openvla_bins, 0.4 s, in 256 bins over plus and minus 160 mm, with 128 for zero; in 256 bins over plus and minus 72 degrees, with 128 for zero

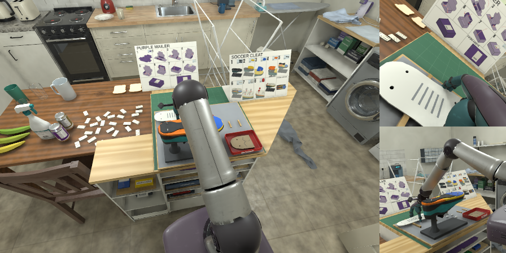R -76 -74 1060, 0 64 77, -17 -76 63, 88, tips 15 -4 125, 24 98 126, 6 100 125, -10 41 57, -21 40 52. Base. Camera 784, 0 -65 -76

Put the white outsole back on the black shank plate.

128 121 120 128 128 128 195 128 128 128 128 128 128 128 128 128 128 129 127 128 129 128 128 128 128
